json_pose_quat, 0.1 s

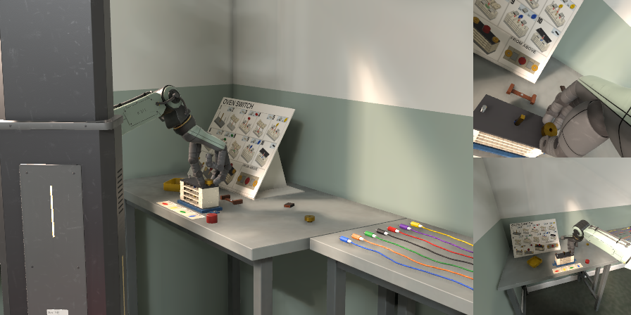R 404 -259 93, 1 0 -100, 39 -92 0, 19, tips 19 37 148, 31 74 150, 8 76 150, -13 50 72. Base. Camera -1643 -489 545, 98 7 -19, 7 -100 0
{"arm": {"position": [0.404, -0.259, 0.093], "rotation": [0.002, 0.980, 0.199, 0.003], "gripper": 0.019, "thumb": [0.019, 0.037, 0.148], "index": [0.031, 0.074, 0.150], "middle": [0.008, 0.076, 0.150], "ring": [-0.013, 0.050, 0.072]}, "base": [0.000, 0.000, 0.000]}

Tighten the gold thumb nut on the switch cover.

{"arm": {"rotation": [0.002, 0.998, 0.069, 0.003], "gripper": 0.005, "thumb": [0.020, 0.042, 0.147], "index": [0.030, 0.071, 0.149], "middle": [0.008, 0.072, 0.148], "ring": [-0.013, 0.051, 0.071]}}
